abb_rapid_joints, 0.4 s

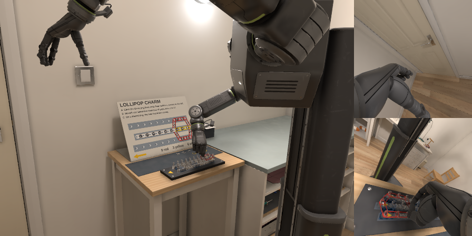R joints -41 56 7 104 92 -69 -108, 202 -358 44, 0 0 -100, -16 99 0, 0, tips 14 35 91, 16 44 93, 6 38 53, -8 36 47, -18 35 43. L joints 123 28 -112 98 83 -67 72, 568 70 461, 0 0 -100, -100 0 0, 81, tips 13 10 103, 18 -89 104, 3 -89 105, -11 -90 102, -24 -88 86. Torso joints 860. Base. Camera 238 682 466, 7 -97 -23, -100 -8 1
T_ROB_R: MoveAbsJ [-41.2,55.8,6.5,103.8,91.8,-68.6,-108.0], vmax, fine, tool0;
T_ROB_R: g_MoveTo 0.0;
T_ROB_R: Set_thumb [14.5,35.3,91.3];
T_ROB_R: Set_index [15.7,43.8,92.7];
T_ROB_R: Set_middle [5.8,37.8,52.8];
T_ROB_R: Set_ring [-8.2,35.8,46.8];
T_ROB_R: Set_little [-18.4,35.5,42.9];
T_ROB_L: MoveAbsJ [123.4,27.8,-112.1,98.3,83.0,-67.0,72.5], vmax, fine, tool0;
T_ROB_L: g_MoveTo 80.6;
T_ROB_L: Set_thumb [12.6,10.3,103.3];
T_ROB_L: Set_index [17.7,-89.0,104.3];
T_ROB_L: Set_middle [3.3,-89.5,105.3];
T_ROB_L: Set_ring [-10.5,-90.1,102.1];
T_ROB_L: Set_little [-23.6,-87.9,85.7];
Set_torso [859.8];
Set_base [0.0,0.0,0.0];

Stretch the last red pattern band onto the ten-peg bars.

T_ROB_R: MoveAbsJ [-41.1,58.0,6.1,101.4,94.7,-67.9,-110.2], vmax, fine, tool0;
T_ROB_R: Set_thumb [15.2,42.8,87.1];
T_ROB_R: Set_index [17.2,36.2,87.9];
T_ROB_R: Set_middle [5.8,37.1,53.5];
T_ROB_R: Set_ring [-8.2,35.6,46.8];
T_ROB_R: Set_little [-18.1,35.5,43.0];
T_ROB_L: MoveAbsJ [123.5,27.8,-112.1,98.2,83.1,-67.1,72.4], vmax, fine, tool0;
Set_torso [858.9];
Set_base [-0.1,0.0,0.0];
